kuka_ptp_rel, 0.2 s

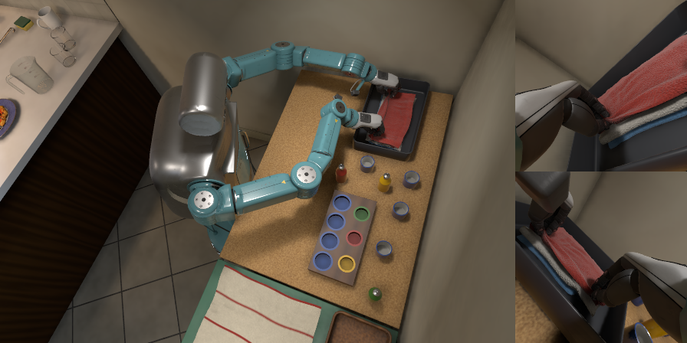R joints 91 -10 -90 62 30 -77 91, 639 105 859, 22 6 -97, 96 -16 21, 0, tips 14 39 124, 22 51 126, 3 51 126. L joints 74 38 -59 76 40 -53 27, 722 265 854, 22 6 -97, -96 16 -21, 2, tips 11 -38 124, 20 -54 125, 3 -56 126. Torso joints 212. Base. Camera 435 -582 1984, -19 44 -88, 98 0 -21

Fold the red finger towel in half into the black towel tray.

R: PTP_REL {A1 0.12, A2 -0.29, A3 0.10, A4 -0.55, A5 0.39, A6 -0.12, A7 -0.55}
R: SET_thumb({thumb_x 0.4, thumb_y -1.4, thumb_z 0.1})
L: PTP_REL {A1 0.06, A2 0.10, A3 0.12, A4 -0.12, A5 0.73, A6 -0.11, A7 -0.34}
L: GRIP(0.0)
